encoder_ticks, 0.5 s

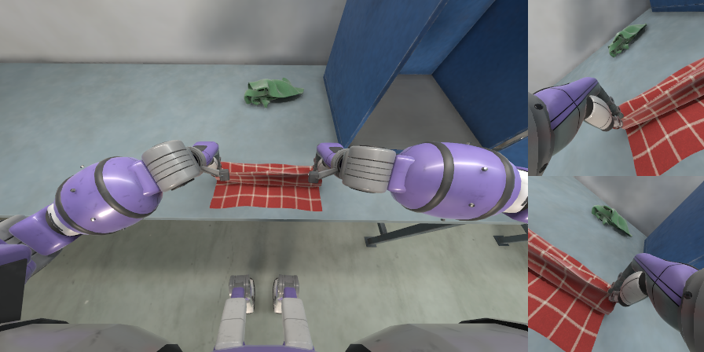R joints 72 59 -81 136 19 -79 82, 394 -158 873, 1 0 -100, 100 0 1, 0, tips 15 40 125, 22 50 126, 4 46 125, -12 47 121. L joints 46 48 -51 135 15 -87 64, 399 139 872, 0 0 -100, -100 0 0, 0, tips 13 -37 125, 21 -49 125, 4 -50 126, -12 -47 122. Torso joints 455. Base. Head 0 62. Camera 140 0 1321, 47 0 -88, 0 -100 0
2866,2721,1123,3599,2265,1148,2978,0,15,40,125,22,50,126,4,46,125,-12,47,121,2572,2589,1464,3582,2217,1055,2771,0,13,-37,125,21,-49,125,4,-50,126,-12,-47,122,455,0,0,2048,2048,2754

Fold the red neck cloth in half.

2954,2691,1167,3508,2395,1170,2899,0,21,84,98,17,23,111,5,35,117,-12,47,121,2682,2535,1504,3493,2320,1023,2703,0,22,-84,97,18,-23,110,5,-34,117,-12,-47,122,455,0,0,2048,2048,2753
